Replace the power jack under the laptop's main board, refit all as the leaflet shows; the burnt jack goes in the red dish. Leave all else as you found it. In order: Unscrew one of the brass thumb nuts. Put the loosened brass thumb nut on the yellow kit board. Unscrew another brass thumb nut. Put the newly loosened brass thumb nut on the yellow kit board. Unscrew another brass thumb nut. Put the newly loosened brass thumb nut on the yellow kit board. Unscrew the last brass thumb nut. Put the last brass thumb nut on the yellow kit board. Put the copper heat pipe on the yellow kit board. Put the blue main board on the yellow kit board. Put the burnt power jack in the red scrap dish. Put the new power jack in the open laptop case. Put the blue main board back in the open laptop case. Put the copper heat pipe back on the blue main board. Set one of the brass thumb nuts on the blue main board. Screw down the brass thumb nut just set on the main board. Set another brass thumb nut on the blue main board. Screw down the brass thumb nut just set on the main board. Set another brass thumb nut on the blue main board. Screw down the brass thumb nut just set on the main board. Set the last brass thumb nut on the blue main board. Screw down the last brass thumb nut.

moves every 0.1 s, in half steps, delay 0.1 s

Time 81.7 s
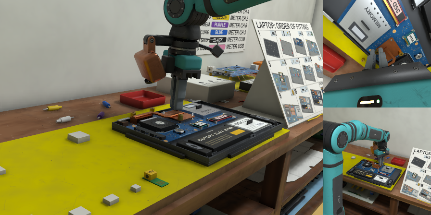C516 R516563470500600500559500419010

R503492500500364500500
R503492500500364500500
R502492499500364500500
R502492499500364500500
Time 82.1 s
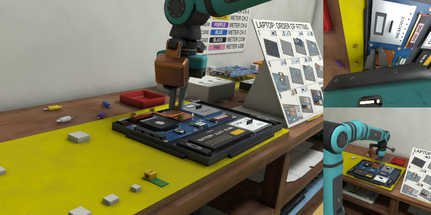C516 R516563470500600500599500489011

R502492500500366500500
R500496500500394498500
R500498500501440498500
hold
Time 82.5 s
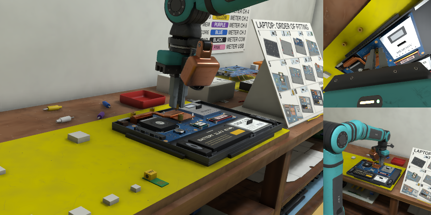C516 R516562470500600499585500553011

R501498498502496501500
hold
hold
R501498498500506500500
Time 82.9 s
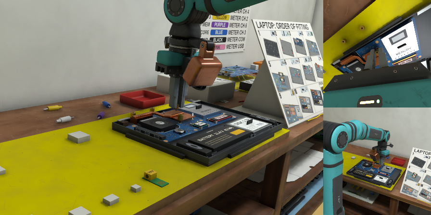C516 R516562470500600500584500555010

R501490498500540500500
R500484500500578500500
R499480506500612500500
R495484513500626500500
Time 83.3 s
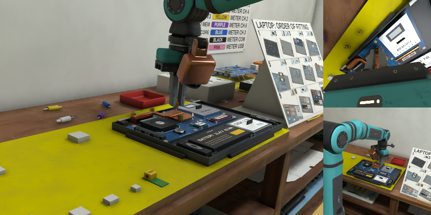C516 R516560471500600500598500519010

R487490526500632500500
R480494538500634500500
R473498553500636502500
R471504561501638502500
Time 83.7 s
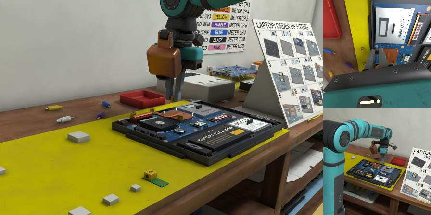C516 R513559477500600499581499441010

R472514560501638502500
R476526548501636499500
R485530531501636498500
R493528517502634501500
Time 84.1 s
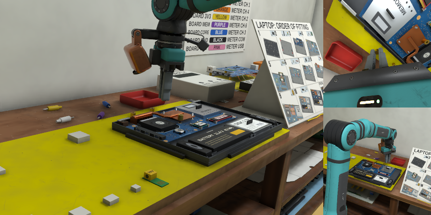C516 R508563486501600499509499400010

R497524506502630500500
R500522500502624500500
R501518497500594500500
R501514497500552500500
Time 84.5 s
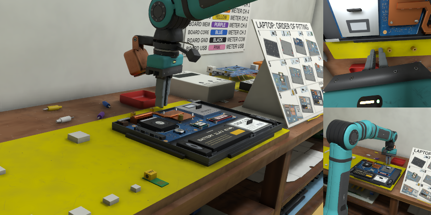C516 R508568487500600500439500421010

hold
R500502497500504500510
R500498497500502500508
hold
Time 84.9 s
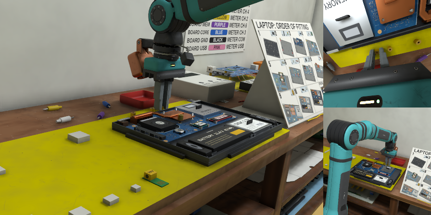C516 R508569487500600499433500426020

hold
hold
R501498499
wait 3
R501488499501528501500
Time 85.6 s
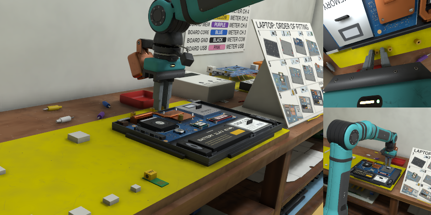C516 R508569487500600499432500427018

R501478499500562500500
R503468494500596500500
R503464490501618498500
R508464474501628498500
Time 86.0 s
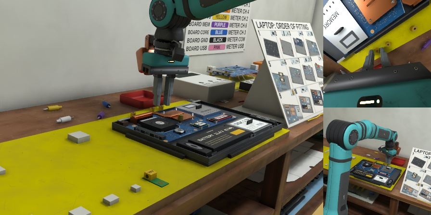C516 R508565487500600500406500467019

R513462458500630500500
R518470438500628500500
R523480424500626500500
R525490417500624500500
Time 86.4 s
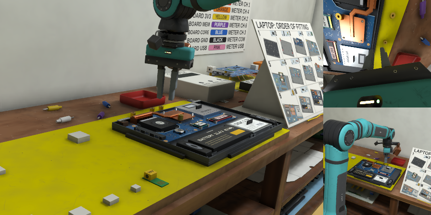C516 R511560478500600500410500544019

R526494413500622500500
R526496412500622500500
R524498419499622499500
R523498427498622499500
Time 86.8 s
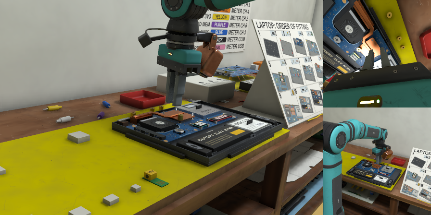C516 R515559463500600501465499594019

R520498441498614499500
R516498452498598500500
R510498470500566500500
R506498485500534500500
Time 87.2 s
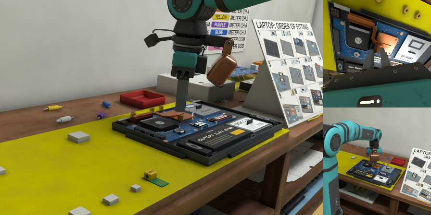C516 R518559454500600500526500597018

hold
hold
hold
R502506499
R502514499
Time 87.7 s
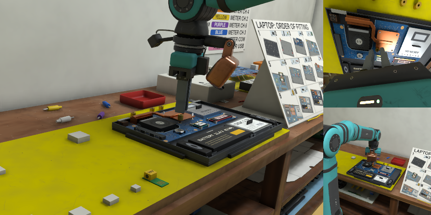C516 R518560453500600500530500595018

R502518499
R500516500
hold
hold
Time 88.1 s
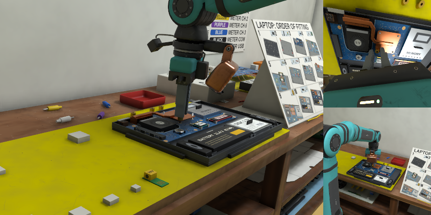C516 R518563453500600500530500595018

hold
R502498499500500500481
hold
hold
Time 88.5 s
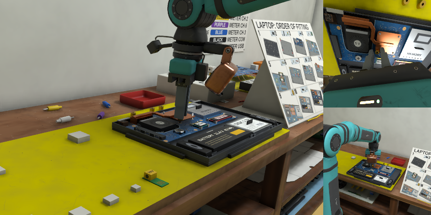C516 R518563453500600500530500595011

hold
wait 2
R502498499500462500500
R502498499500424500500
R502498499500390500500
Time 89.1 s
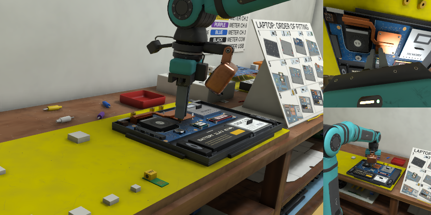C516 R518563453500600500511500599010

R502498500500376500500
R502498498500368500500
R502498499500364500500
R503498499500364500500
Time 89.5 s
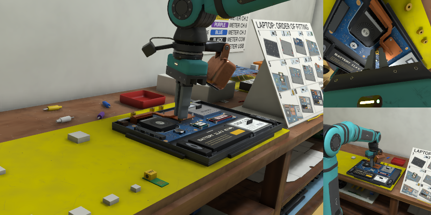C516 R518563453500600500446500584010

R501498498500364500500
R502498499500364500500
R502498499500364500500
R502498499500364500500
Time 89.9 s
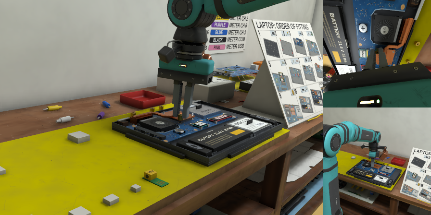C516 R518563453500600500400500506010

R502498500500364502500
R502498500500364502500
R500498500499366502500
R500498500500366500500
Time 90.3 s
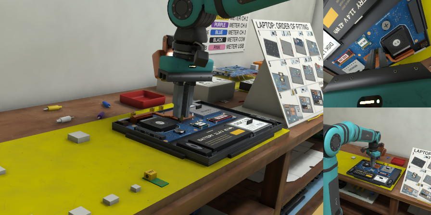C516 R518563453500600500422500437010

R501498499500364500500
R502498499500364500500
R502498499498364501500
R500498500498364500500
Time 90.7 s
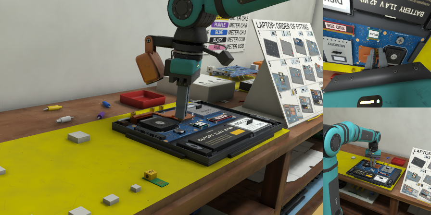C516 R518563453500600500505500400010

R500498500500364500500
R501498498500364500500
R501498498500366500500
R501498498500366500500
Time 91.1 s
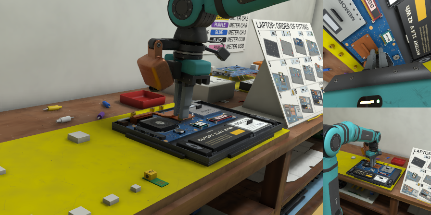C516 R518563453500600500570500429010

R502498499498364501500
R502498499498364501500
R501498498500366500500
R502498498500374500500
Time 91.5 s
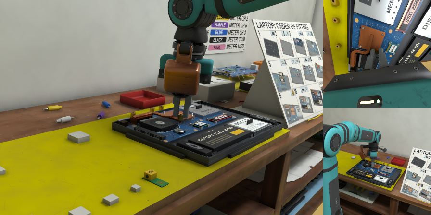C516 R518563453500600500600500504010

R502498498500388500510
R501498498500426500507
R501498498500464500500
hold
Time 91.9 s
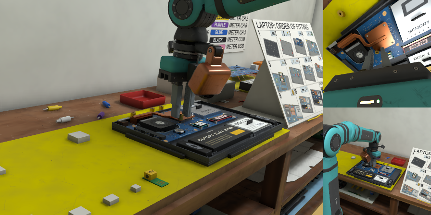C516 R518563453500600500579500562017

R501498498500506500500
R503498500500546500500
R503498500500590500500
R501498498501622498500
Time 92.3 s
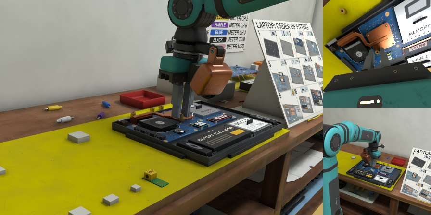C516 R518563453500600500587500550017

R501498498501632498500
R500498498500636500500
R502498500500636500500
R502498500500636500500
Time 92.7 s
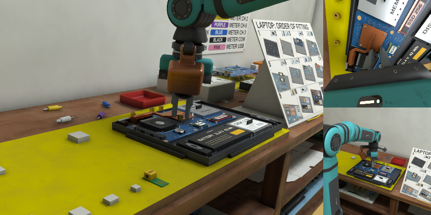C516 R518563453500600500592499462017

R502498499500636500500
R502498499501636502500
R501498499501636501500
R501498498500636500500
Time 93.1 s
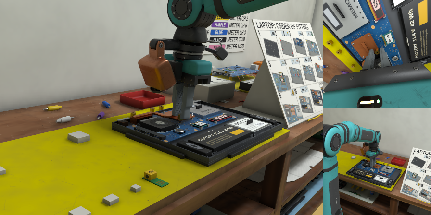C516 R518563453500600500543500410017

R501498498500634500500
R500498498500634500500
R502498500502636500500
R502498499502636499500
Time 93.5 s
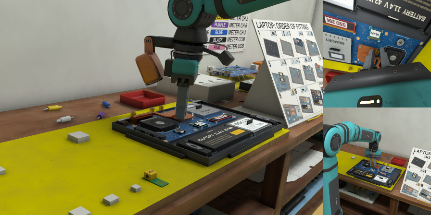C516 R518563453500600499462499407017

R502498499500636500500
R500498497500636500500
R501498498500636500500
R501498498501636498500
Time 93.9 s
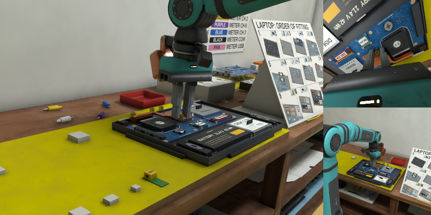C516 R518563453500600500406500466017

R502498499500634498500
R500498498500634500500
R500498500500626500500
R502496499500588500500
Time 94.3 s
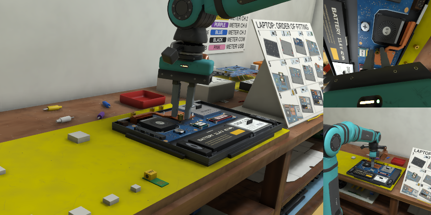C516 R518563453500600500412500547017

R502496499500544500500
R502498499
R501498499500502500482
hold
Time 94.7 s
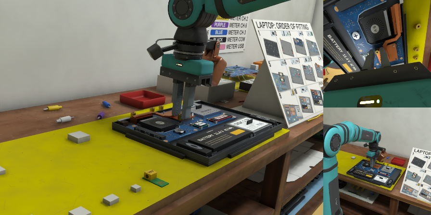C516 R518563453500600500429500570017

hold
hold
R501498499500492500500
R501498499500454500500
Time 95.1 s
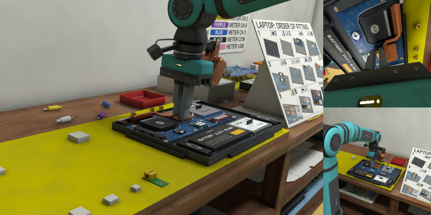C516 R518563453500600500428500570011

R501498499500410500500
R502498499500378500500
R502498499500368500500
R502498499500366500500
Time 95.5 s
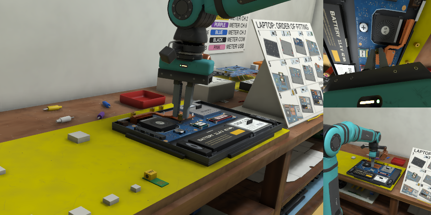C516 R518563453500600500400500503011

R502498500500364500500
R502498498500364500500
R501498498500364500500
R501498498500364500500
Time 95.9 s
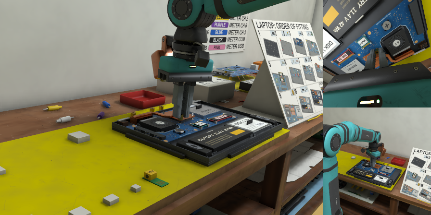C516 R518563453500600500424500435011

R501498498499364502500
R502498499498364501500
R502498499498366501500
R502498500500366500500
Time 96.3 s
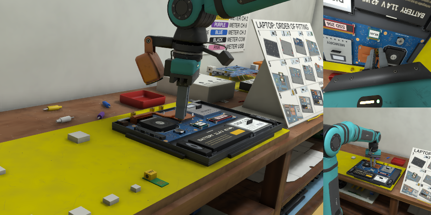C516 R518563453500600500497500400011

R502498500500364500500
R502498498500364500500
R501498498500364500500
R501498498500364500500
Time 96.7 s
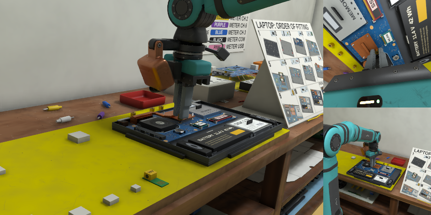C516 R518563453500600500572500431011

R501498499499364501500
R502498499498364501500
R502498499500366500500
R502498500500366500500
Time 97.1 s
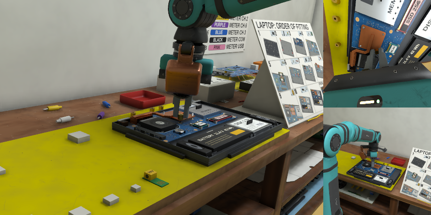C516 R518563453500600500600500507011

R502498500500374500500
R501498498500410500500
hold
R501498498
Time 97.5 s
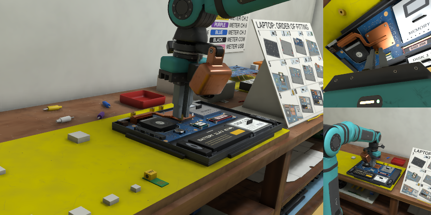C516 R518563453500600499579500562011

hold
hold
R501498498500500500510
R501498498500500500506
hold
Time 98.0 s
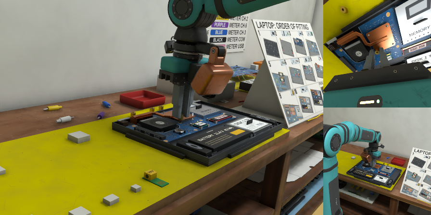C516 R518563453500600499578500562017

hold
R501498498500508500500
R501498498500546500500
R501498498501590498500
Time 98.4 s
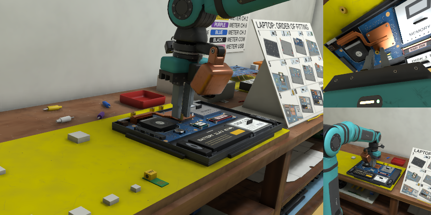C516 R518563453500600499583500556017

R502498501501622498500
R502498501500632500500
R502498500500634500500
R502498498500636500500
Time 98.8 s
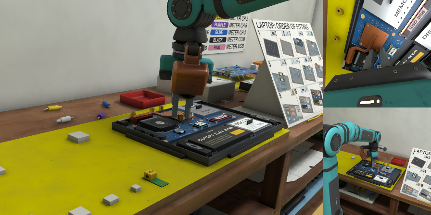C516 R518563454500600499596499472017

R502498498502636500500
R501498497502636499500
R502496499501636502500
R501496499501636501500
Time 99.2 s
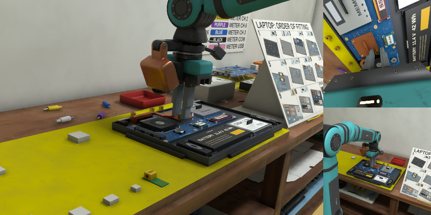C516 R518563453501600500552499415017

R501498498502636501500
R501498498500634500500
R500498498500634500500
R502498500500636500500
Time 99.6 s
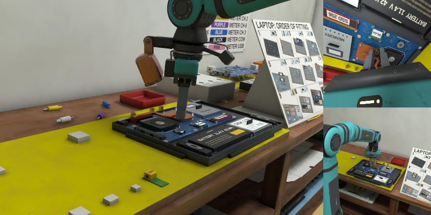C516 R518563453500600500472500404017

R502498499500636500500
R502498499500636500500
R502498499500636500500
R501498498501636498500
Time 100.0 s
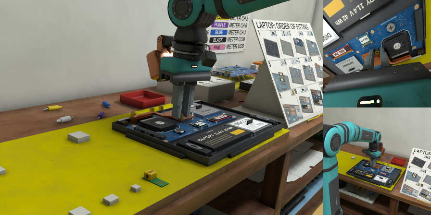C516 R518563453500600499410500457017

R501498498501636498500
R500498498500634498500
R500498498502634500500
R502498500502626500500
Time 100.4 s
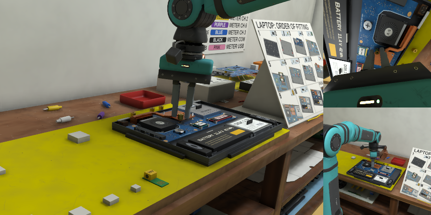C516 R518563453500600500407500537017

R502498499500588500500
R502498499500546500500
hold
R501498499500502500483
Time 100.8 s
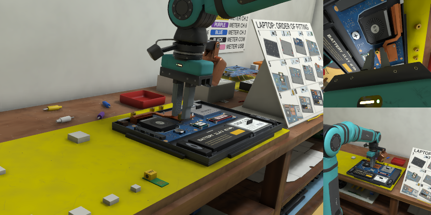C516 R518563453500600500429500571017

hold
hold
hold
R501498499500492500500
R501498499500454500500
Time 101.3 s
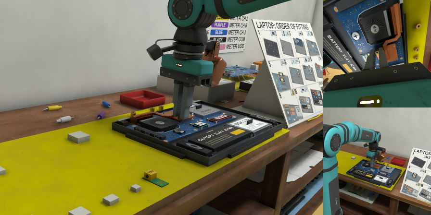C516 R518563453500600500429500570011

R501498499500410500500
R502498499500378500500
R502498499500368500500
R502498499500364500500
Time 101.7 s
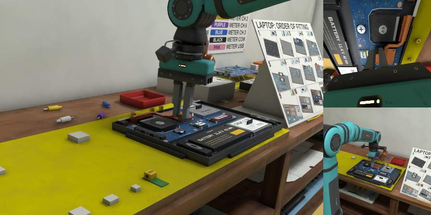C516 R518563453500600500403500524011

R502498500500364500500
R502498500500364500500
R501498498500364500500
R501498498500364500500
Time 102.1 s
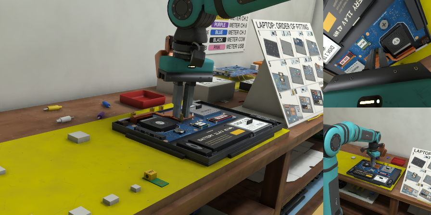C516 R518563453500600500424500435011

R501498498500364500500
R502498499498366501500
R502498499498366501500
R502498500498364500500
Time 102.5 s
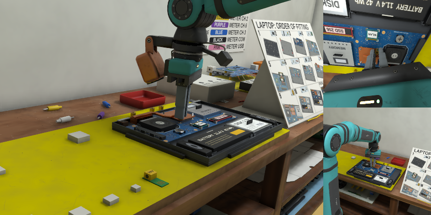C516 R518563453500600500497500400011

R502498500500364500500
R500498498500364500500
R501498498500364500500
R501498498500364500500
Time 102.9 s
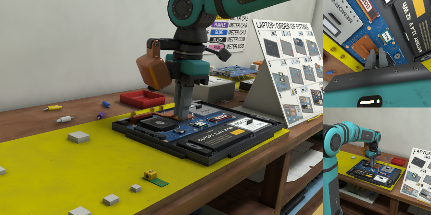C516 R518563453500600500564500424011

R501498499500364500500
R502498499500366500500
R502498499500366500500
R502498500500366500500
